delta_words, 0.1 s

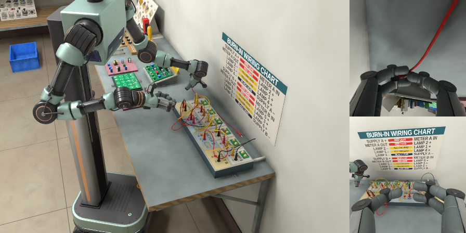R -8 872 1317, 87 32 38, 41 0 -91, 19, tips 0 -19 130, 12 17 131, -12 17 131. L 97 1156 1909, -23 81 54, -66 28 -70, 0, tips 0 7 129, 12 -6 130, -12 0 128. Base. Camera 1197, 0 59 81, 100 0 0

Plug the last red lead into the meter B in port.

R right 1t500500500i500500500m500501500 L up 6 away 1 tipaway 0 open 1t500494496i500507497m500502499 B500500500
